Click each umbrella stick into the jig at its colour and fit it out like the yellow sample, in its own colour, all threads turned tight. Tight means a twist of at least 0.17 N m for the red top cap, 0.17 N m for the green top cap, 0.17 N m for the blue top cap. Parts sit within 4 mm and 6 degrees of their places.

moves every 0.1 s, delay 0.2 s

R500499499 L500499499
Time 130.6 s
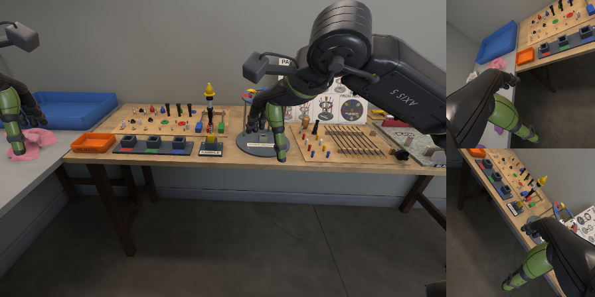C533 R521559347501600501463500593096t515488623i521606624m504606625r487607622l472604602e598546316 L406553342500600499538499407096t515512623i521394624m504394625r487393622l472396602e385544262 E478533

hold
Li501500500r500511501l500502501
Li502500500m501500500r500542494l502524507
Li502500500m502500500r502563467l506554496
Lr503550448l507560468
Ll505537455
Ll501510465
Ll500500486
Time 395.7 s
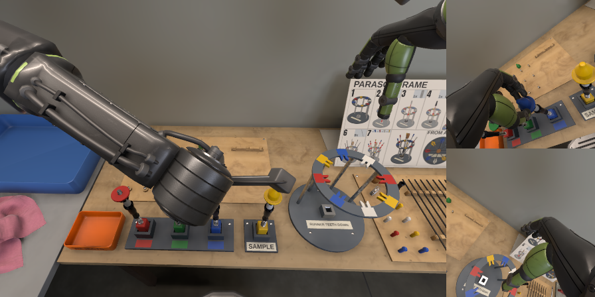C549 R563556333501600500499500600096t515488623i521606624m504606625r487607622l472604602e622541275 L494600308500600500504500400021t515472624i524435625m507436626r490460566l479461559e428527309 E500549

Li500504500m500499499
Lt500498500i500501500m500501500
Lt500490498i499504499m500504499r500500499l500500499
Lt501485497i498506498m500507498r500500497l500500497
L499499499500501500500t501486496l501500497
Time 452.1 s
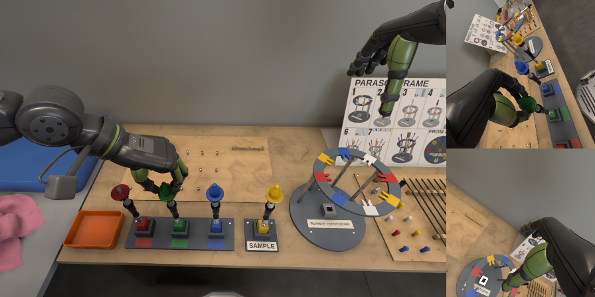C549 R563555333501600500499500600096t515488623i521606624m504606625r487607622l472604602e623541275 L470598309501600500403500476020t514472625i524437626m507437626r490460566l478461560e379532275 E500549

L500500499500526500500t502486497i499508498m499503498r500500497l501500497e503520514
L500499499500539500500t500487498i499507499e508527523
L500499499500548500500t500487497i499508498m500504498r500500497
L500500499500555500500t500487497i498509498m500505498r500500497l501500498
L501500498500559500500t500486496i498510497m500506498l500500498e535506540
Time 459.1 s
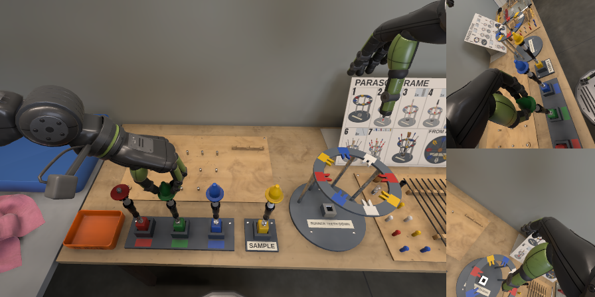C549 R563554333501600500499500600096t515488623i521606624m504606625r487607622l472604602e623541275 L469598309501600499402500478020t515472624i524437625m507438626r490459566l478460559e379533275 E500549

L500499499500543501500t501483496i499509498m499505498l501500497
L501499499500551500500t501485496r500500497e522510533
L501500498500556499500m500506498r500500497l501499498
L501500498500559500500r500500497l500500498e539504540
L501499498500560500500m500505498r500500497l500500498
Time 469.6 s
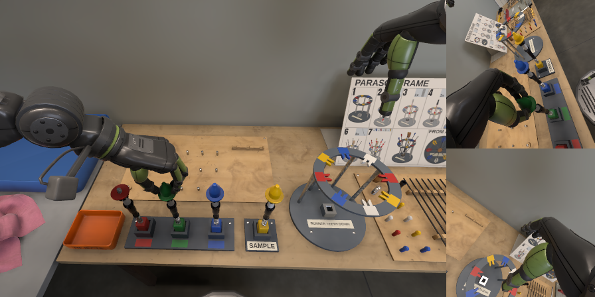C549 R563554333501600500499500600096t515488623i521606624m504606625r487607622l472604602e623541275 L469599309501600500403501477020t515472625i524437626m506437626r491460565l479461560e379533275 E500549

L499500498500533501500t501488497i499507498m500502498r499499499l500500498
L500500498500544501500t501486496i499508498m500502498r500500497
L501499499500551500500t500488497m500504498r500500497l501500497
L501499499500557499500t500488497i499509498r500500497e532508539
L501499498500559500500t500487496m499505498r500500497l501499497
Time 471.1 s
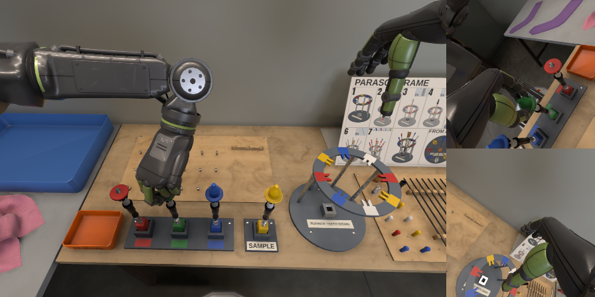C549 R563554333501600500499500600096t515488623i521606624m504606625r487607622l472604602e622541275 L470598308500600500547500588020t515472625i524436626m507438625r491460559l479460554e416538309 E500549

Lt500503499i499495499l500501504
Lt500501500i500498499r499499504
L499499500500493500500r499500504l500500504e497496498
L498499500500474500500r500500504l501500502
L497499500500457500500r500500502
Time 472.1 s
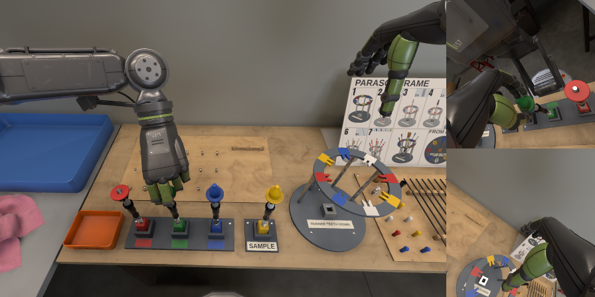C549 R563555333501600500499500600096t515488623i521606624m504606625r487607622l472604602e623541275 L469599309500600500467500594031t515477625i524431625m507430625r490460566l479461559e402539302 E500549

L499499499500448499500
L499499499500448499500e470493464
L500499499500450500500
L501499499501455500500
L501499499501460499500e491484478
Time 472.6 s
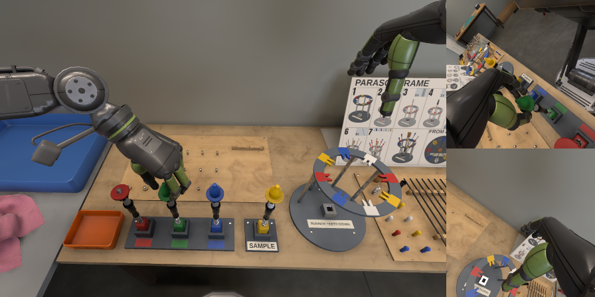C549 R563554333501600500499500600096t515488623i521606624m504606625r487607622l472604602e623541275 L469599309500600499403500526031t515477625i524431625m507430625r490460566l479461560e384536285 E500549

L501498499500471499500
L501498499499487499500
L500499499
hold
Lt500498500m500501500
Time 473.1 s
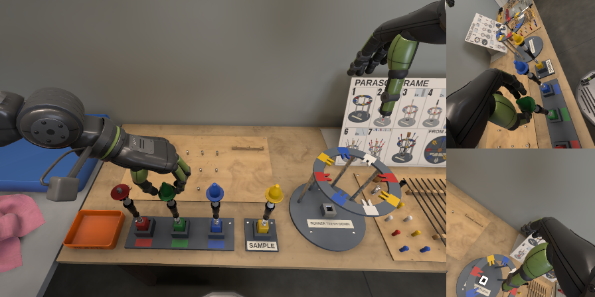C549 R563554333501600500499500600096t515488623i521606624m504606625r487607622l472604602e623541275 L470599309501600499403501476031t515477625i524431625m507430625r490460566l479461560e380530275 E500549

L500499498501499501500t500494500i500504500m500505500
L499499498501498501500
Lt500495500i500504500m500505500e498505500
L499500499500501500500t500495500i500504500m500505500
L500500500500501500500t499500500i500504500m500501500
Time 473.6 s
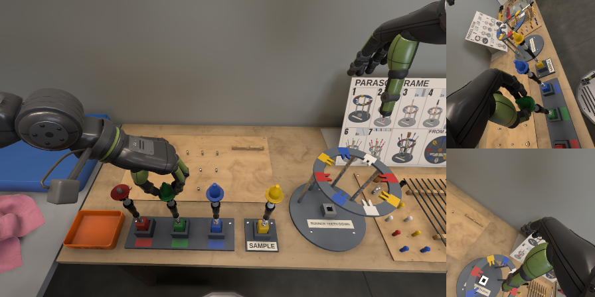C549 R563554333501600500499500600096t515488623i521606624m504606625r487607622l472604602e623541275 L469599309500600500403500474022t515472625i524434625m507434625r490460566l479461560e380530275 E500549

L500499500500499500500i500504500m500500499e500503501
L500499499500498500500t500492498i499502500m500504499l500500499
Lt502480494i498505498m499509497r500500497l500500498
Lt503477492i498507497m499511496l501500497
Li499508497r500500497
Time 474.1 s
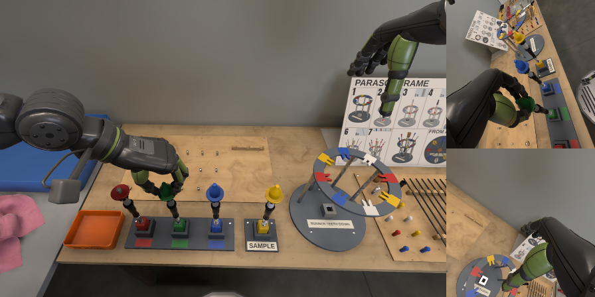C549 R563555333501600500499500600096t515488623i521606624m504606625r487607622l472604602e623541275 L470599309500600500404500473019t515471625i524437626m507436626r490460566l479461559e379532275 E500549

Li499510497m500511495r500500497l501499497
Lm500512495r500500497
Lt502479493r500500497l500500498
L501498499r500500497l500500498
Lt502478492i498511497l500500498
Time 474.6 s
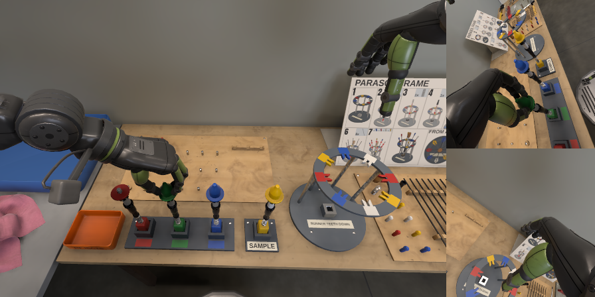C549 R563554333501600500499500600096t515488623i521606624m504606625r487607622l472604602e623541275 L470599309500600500404500473016t515468624i524437625m506437625r490460561l479460555e379532275 E500549

Lt502477492m499512495r500499497l500499498
Li498511496l500499498
Lt502476491m499513494
L500498499500502500500t503474490i498512496m500514494r500499499l500499499
L500499499500508500500t503472489i498513495m500515493
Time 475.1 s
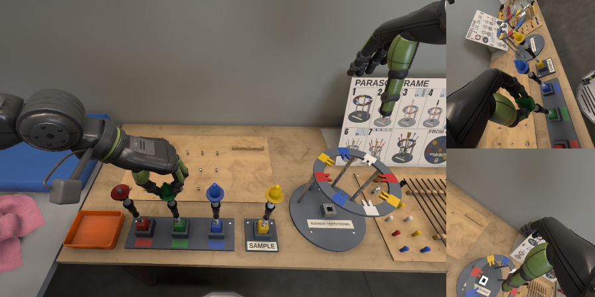C549 R563554333501600500499500600096t515488623i521606624m504606625r487607622l472604602e623541275 L470599309500600500404500473016t515468624i524437625m506437625r490459557l478459552e379532275 E500549

L500499500500515500500r499499499
L500499499500518500500t503471488i498514495r499499499
L500499499501519500500t503470488r500498499
L500499499500519500500t503470487i497514495m499516492
L500499499500519500500
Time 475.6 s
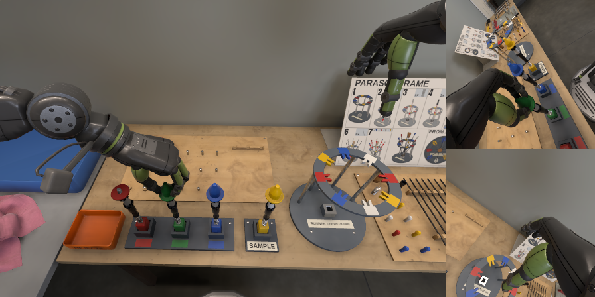C549 R563554333501600500499500600096t515488623i521606624m504606625r487607622l472604602e623541275 L470599309500600500400500495016t515468624i525438625m507437625r490458556l478458551e380535278 E500549

L500499499500519500500e508502512
L500499499500519500500
L500499499500519500500
L500499499500519500500
L500499500500518500500
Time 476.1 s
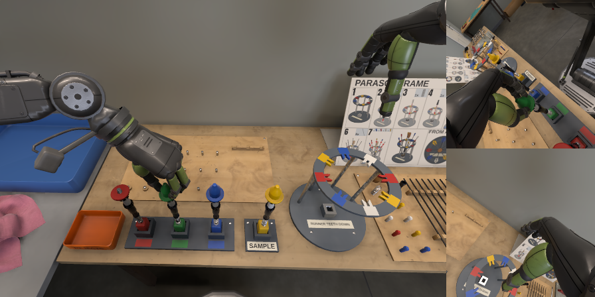C549 R563555333501600500499500600096t515488623i521606624m504606625r487607622l472604602e623541275 L470599309500600500405500530016t515468624i524437625m507437625r490457556l478458551e383537284 E500549

L500499500500518500500
L500499499500518500500e513499513
L501499499500519500500
L500498499500519501500
L500498499500518501500
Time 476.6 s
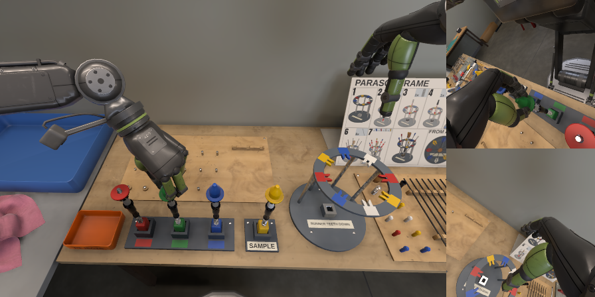C549 R563554333501600500499500600096t515488623i521606624m504606625r487607622l472604602e623541275 L470599309500600500421500561016t516468624i524437625m507437625r490457556l478458551e389539290 E500549

L500499499500518500500
L500499499500518500500e513499511
L500498499500519500500
L500498499500519500500
L500498498500518500500
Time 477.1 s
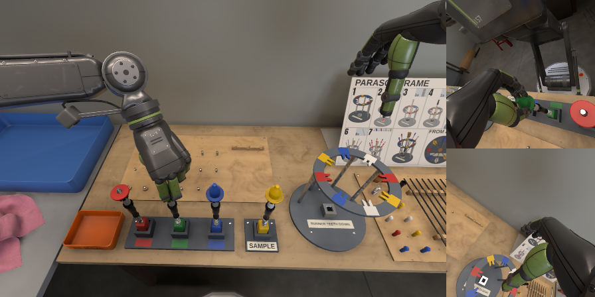C549 R563554333501600500499500600096t515488623i521606624m504606625r487607622l472604602e623541275 L470599309499600500446500584016t516468624i524437625m507437625r490457556l478458551e396539297 E500549

L500498498500518500500
L500498498500519500500e515497509
L500498499501519500500
L500498499501518500500
L500498499500518500500
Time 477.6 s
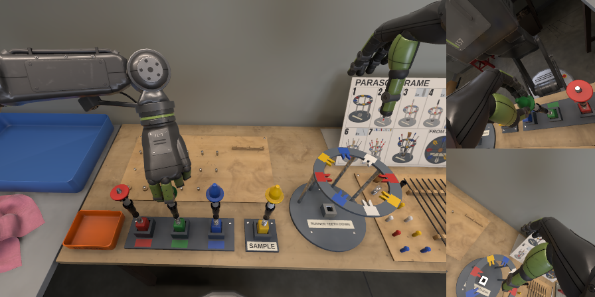C549 R563554333501600500499500600096t515488623i521606624m504606625r487607622l472604602e623541275 L470599309500600500478500598016t516468624i524437625m507437625r490457556l478458551e403539302 E500549

L500498499500519501500
L500498498500519501500e514497507
L500498498500519500500
L499498498500518500500
L499498498500518500500
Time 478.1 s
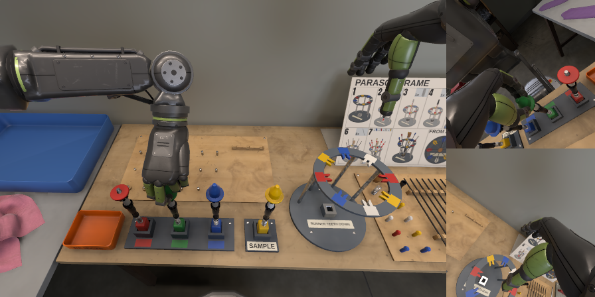C549 R563554333501600500499500600096t515488623i521606624m504606625r487607622l472604602e622541275 L470599309499600500513500599016t517468624i524437625m507437625r490457556l478458551e410539306 E500549

L499498498500517500500e512496504
L499498499500510500500
Lt499470487
hold
hold
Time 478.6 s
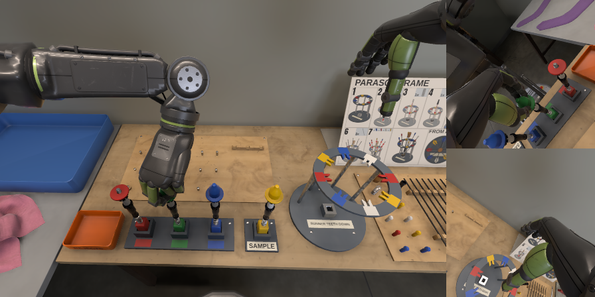C549 R563554333501600500499500600096t515488623i521606624m504606625r487607622l472604602e622541275 L470599308499600500538501593016t519468624i524437625m507438625r490457556l478458551e415538308 E500549

hold
Lt498470488m498516492
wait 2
L499497498500501500500t498476490i498512496m500514493
L498497498t498487496i499507498m501508497
L497497498500502500500t500499500i500501500m500501500
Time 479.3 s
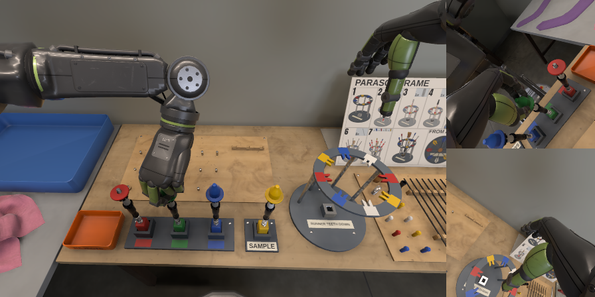C549 R563554333501600500499500600096t515488623i521606624m504606625r487607622l472604602e623541275 L470599309499600500538501593015t517467624i524437625m505438625r490457556l478458551e415538308 E500549

L496496498500493500500t500502500i500498500m500498500
L497497498501472500500t500503500i500496500m500496500
L498498499501454500500t499507499i500492500m500493499r500501502l500501501e469501485
L498500499500447499500t499507499i500494500r500502504
L498500499500447499500t499504500i500498500m501497500r500503505l501502505e461502476
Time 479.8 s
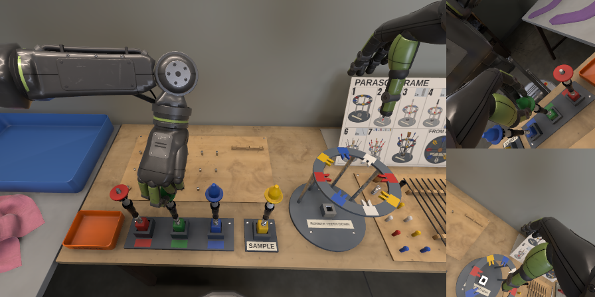C549 R563554333501600500499500600096t515488623i521606624m504606625r487607622l472604602e622541275 L469598308499600500513500599023t517472625i524434625m505434626r490457556l478459551e411539307 E500549

L499500498500447499500t499501500r500501506l501501504
L500499499501447500500e462496468
L500499499501447500500t499499500r500499503l500500502
L500499498500457499500r500500502
L499499498500478499500l500500502e488498485
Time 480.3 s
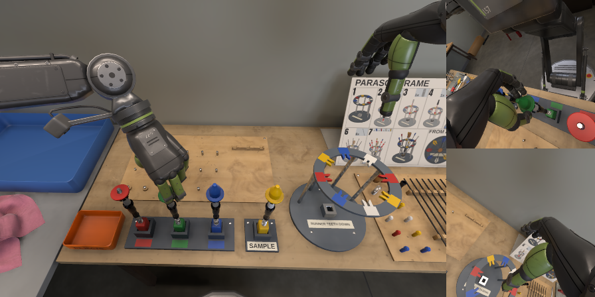C549 R563554333501600500499500600096t515488623i521606624m504606625r487607622l472604602e623541275 L469599308499600500424499565032t515477624i524430625m506430625r490459563l479460556e392539293 E500549

Lr500501502l500500502
hold
hold
Ll501500501
hold
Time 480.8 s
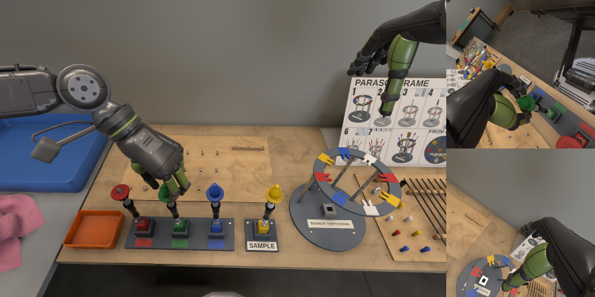C549 R563554333501600500499500600096t515488623i521606624m504606625r487607622l472604602e623541275 L469599308499600500408499540031t515476624i524430625m506430625r490460566l478461559e385538286 E500549

L500500498
hold
hold
hold
L500499498500499499500t500495500i500504500m500505500
L500499498500498499500
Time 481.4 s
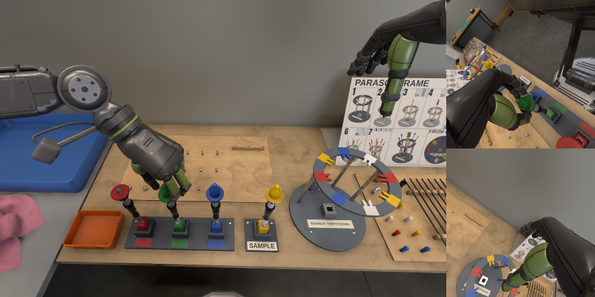C549 R563554333501600500499500600096t515488623i521606624m504606625r487607622l472604602e623541275 L469599308499600500408499540031t515476624i524430625m506430625r490460566l479461560e385538286 E500549

L500499498i500505500m500506500
L500499499500501500500t500496500i500505500m500506500
L500499499500501500500t500501500i500505500m500506500
L500499499500499500500i500505500m500500499
Li499505500
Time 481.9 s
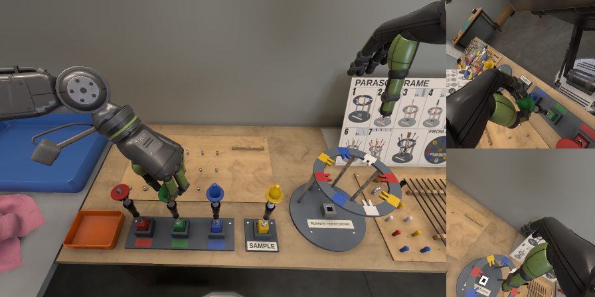C549 R563554333501600500499500600096t515488623i521606624m504606625r487607622l472604602e623541275 L470599308500600500408500539020t515472625i524437625m506436626r490460566l479461560e385538285 E500549

Li499503500
Lt501488497i499504498m500507498r500500499l500500499
Lt502481495i499506497m500510497r500500497l500500497
Lt501485496i499505498m500507498
Lt501484496i499507498m499508498r500500497l501500497
L500499499t501481495i498508498m499509497r500500497
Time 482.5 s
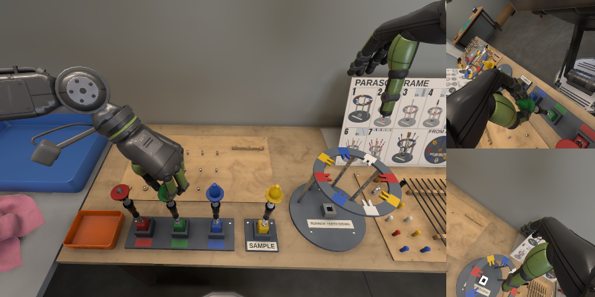C549 R563554333501600500499500600096t515488623i521606624m504606625r487607622l472604602e623541275 L470599308500600500408500538018t515472624i524440625m507438625r491460565l479461558e384538285 E500549

Lt502480494i498509497m499510496l500500498
Lr499500497l500500498
L500499500l500500498
Lr500499497l500499498
L500499499
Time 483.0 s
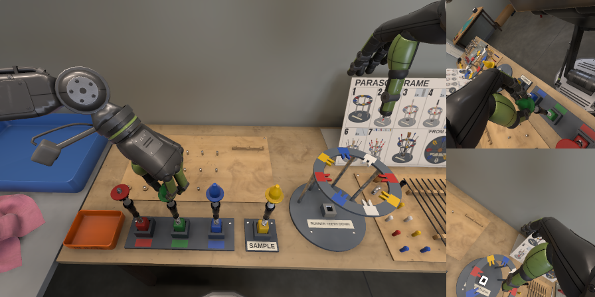C549 R563554333501600500499500600096t515488623i521606624m504606625r487607622l472604602e623541275 L470599308500600500408500538017t515471624i523440625m506439625r490460560l479460554e384538285 E500549

Lt502479493m500511495r500499498l500499498
L500499499500501500500i499509496r499499498
L500499499500503500500t502478493l500499499
L500499499500509500500r500499499l500499499
L500500498500515500500i498509497r500498499
L500500498500518500500t500477492i498510497m500512495
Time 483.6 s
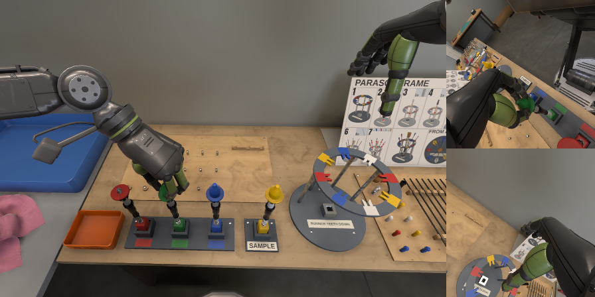C549 R563554333501600500499500600096t515488623i521606624m504606625r487607622l472604602e623541275 L470599308500600500409500542016t516471624i524441625m506439625r490459556l478459551e385538286 E500549

L500500499500519500500t499474490i497512496m500513494e512500513
L500500499500519500500t498471489i497514495m500514494
L499500499500519500500t498470488i497515494m499515493
L499500499500519500500
L499500499500519500500e514499512
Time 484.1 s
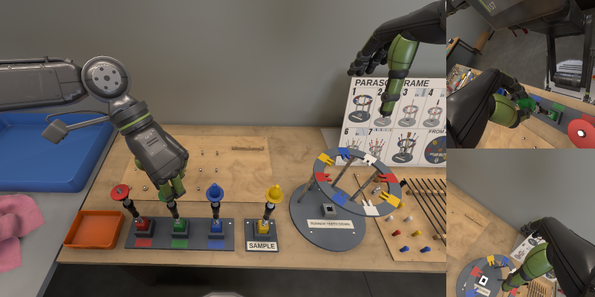C549 R563554333501600500499500600096t515488623i521606624m504606625r487607622l472604602e623541275 L470599308500600500428500569016t518471624i524440625m507439625r490457556l478458551e390539292 E500549

L500500499500519500500
L500500499500519500500
L500500499500514500500t496471488
L499499499500509500500
L499499499500507500500t493471488m500513494
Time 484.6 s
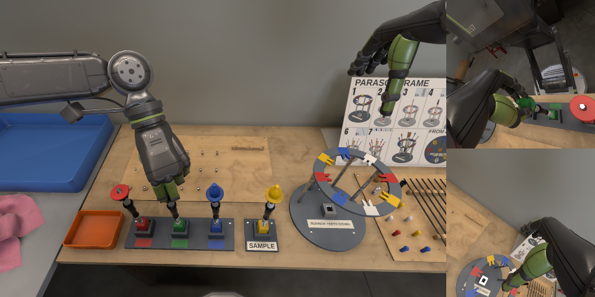C549 R563554333501600500499500600096t515488623i521606624m504606625r487607622l472604602e622541275 L470599308500600499455501589015t520470624i524440625m505441625r490457556l478458551e397539298 E500549

L499500499500507500500
L499499499500507500500
L500499499500507500500t492472488m501514493
L500499499500506500500
L500499499500506500500t491472488e505497503
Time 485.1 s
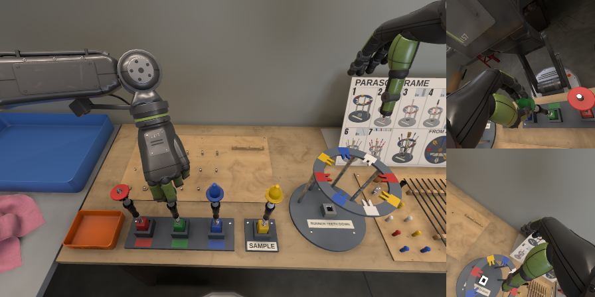C549 R563554333501600500499500600096t515488623i521606624m504606625r487607622l472604602e623541275 L470599308500600499467501594014t520470624i524440625m505440625r490457556l478458551e400540300 E500549

L499499499500507500500
L499499499500507500500t490472488i498514495
L500499499500507500500
L500499499500507500500
L499499498500507500500
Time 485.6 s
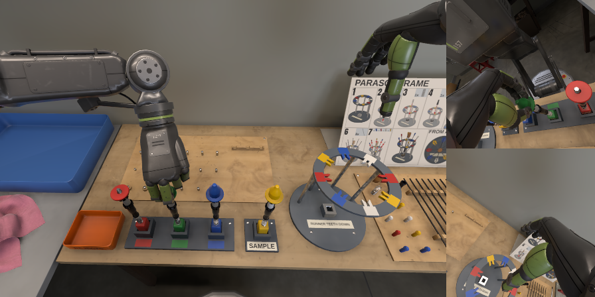C549 R563555333501600500499500600096t515488623i521606624m504606625r487607622l472604602e623541275 L470599308500600499478501598015t519470624i525441625m506440625r490457556l478458551e402540302 E500549

L499499499500498500500t490472488i496511496
hold
hold
Lt491472488i498513495
hold
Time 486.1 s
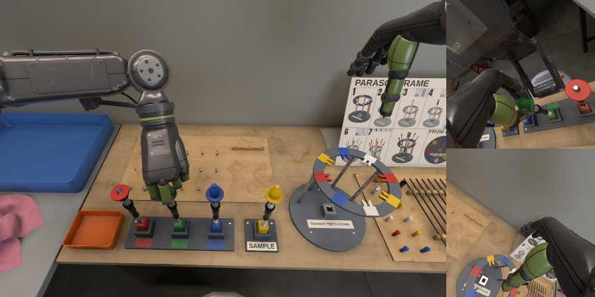C549 R563555333501600500499500600096t515488623i521606624m504606625r487607622l472604602e623541275 L470599308500600499479501598015t517470624i524441625m507439625r490457556l478458551e403540302 E500549

L500499499500497500500
L500498498500488500500
L499498499500486500500t494484495i498506498m499509496
Lt501498500i499500500m500502500
L499498500501491500500t503502500i500498500m500499500e494497495
L500498499501473500500t502503500i500496500m500497500
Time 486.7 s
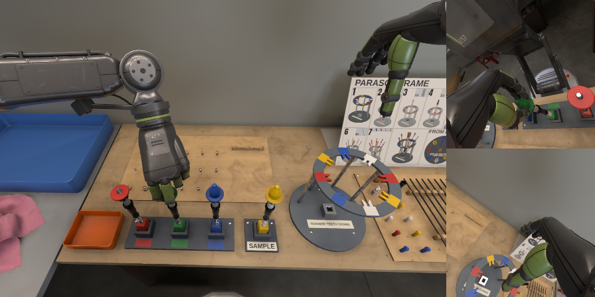C549 R563555333501600500499500600096t515488623i521606624m504606625r487607622l472604602e623541275 L470599308500600499466501594015t514470624i525442625m507437626r490457556l478458551e400540300 E500549

L500499499500466500500t501506500i500490500m500493499r500501502l500501501e476497480
L498499499499478500500t500506500i500490500m500493499r500502504l500502504
L499499499500492500500t499502500i500494500m500496500r500501503l501503504
Lr500501506l501501505
hold
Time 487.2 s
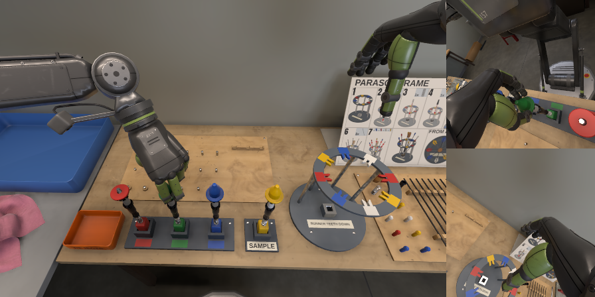C549 R563554333501600500499500600096t515488623i521606624m504606625r487607622l472604602e623541275 L469598308500600499434500575030t516477624i524432625m507431625r490458558l478459552e393539294 E500549

Li499500500r500500504l500500503
Lr500500502
Lr500500502l500500502
hold
L498499498
hold
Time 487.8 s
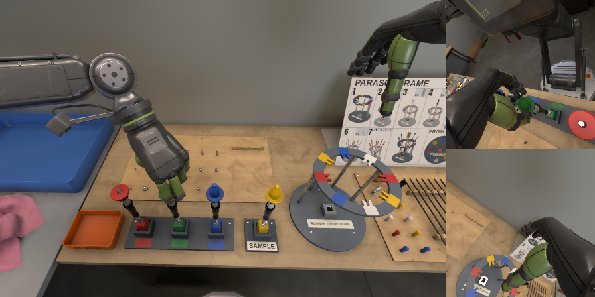C549 R563554333501600500499500600096t515488623i521606624m504606625r487607622l472604602e623541275 L470599308500600500433500574032t515477624i523430625m507430625r490459565l478461558e392539294 E500549

Lr500501501
hold
hold
L500499499500499500500t500506500i500494500m500494500
L500499499500498500500
L499499499500499500500
